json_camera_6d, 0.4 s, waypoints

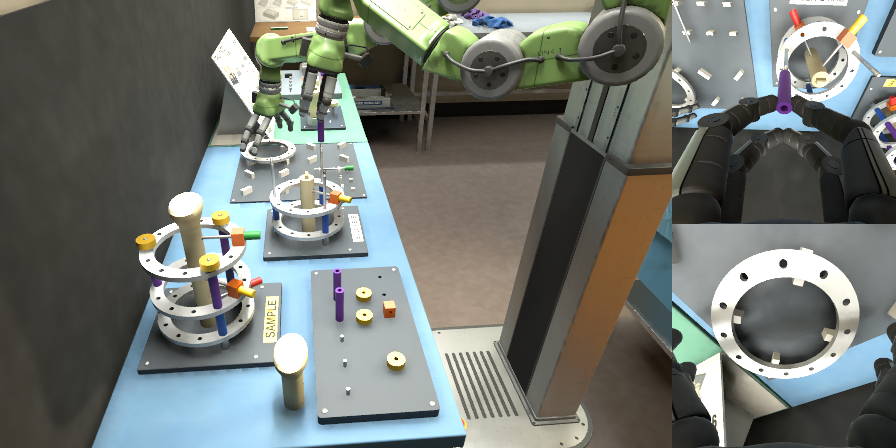R -195 -236 1334, -12 80 59, -44 49 -75, 126, tips 18 -95 132, 18 95 133, -18 95 133, -18 -95 133. L -48 -228 944, -25 81 52, 7 55 -83, 8, tips 18 12 146, 18 -12 146, -18 -6 146, -18 5 146. Base. Camera 564, 0 -84 -54
{"right": {"position": [-0.195, -0.236, 1.334], "rotation": [0.892, 0.347, -0.290, -0.436, 0.490, -0.755], "gripper": 0.126, "thumb": [0.018, -0.095, 0.132], "index": [0.018, 0.095, 0.133], "middle": [-0.018, 0.095, 0.133], "ring": [-0.018, -0.095, 0.133]}, "left": {"position": [-0.048, -0.228, 0.944], "rotation": [0.965, 0.171, 0.197, 0.071, 0.555, -0.829], "gripper": 0.008, "thumb": [0.018, 0.012, 0.146], "index": [0.018, -0.012, 0.146], "middle": [-0.018, -0.006, 0.146], "ring": [-0.018, 0.005, 0.146]}, "base": [0.000, 0.000, 0.000]}

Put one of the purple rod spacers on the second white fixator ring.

{"right": {"position": [-0.195, -0.236, 1.334], "rotation": [0.892, 0.344, -0.293, -0.436, 0.490, -0.755], "gripper": 0.126, "thumb": [0.018, -0.095, 0.133], "index": [0.018, 0.095, 0.133], "middle": [-0.018, 0.095, 0.133], "ring": [-0.018, -0.095, 0.133]}, "left": {"position": [-0.048, -0.220, 0.948], "rotation": [0.964, 0.164, 0.209, 0.085, 0.553, -0.829], "gripper": 0.000, "thumb": [0.018, -0.001, 0.140], "index": [0.018, 0.006, 0.138], "middle": [-0.018, 0.013, 0.136], "ring": [-0.018, -0.015, 0.135]}, "base": [0.000, 0.000, 0.000]}
